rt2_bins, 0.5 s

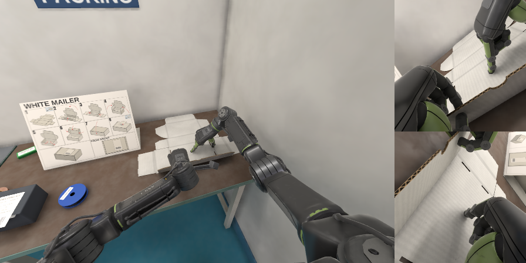R 611 -227 863, 20 -4 -98, 3 100 -4, 67, tips 16 -6 123, 15 108 123, 6 44 74, -10 40 66, -22 39 60. L 521 -98 893, 34 -2 -94, -94 3 -34, 0, tips 18 -35 106, 20 -49 107, 7 -45 63, -10 -43 56, -22 -42 51. Base. Head -18 40. Camera 99 -27 1427, 73 -24 -64, -31 -95 0

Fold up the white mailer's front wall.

0 130 126 146 128 128 128 75 127 127 128 128 128 128 128 128 128 128 128 128 128 128 128 129 128 127 128 128 128 255 128 128 128 128 128 128 128 128 128 128 128 128 128 128 128 128 128 128 128 128
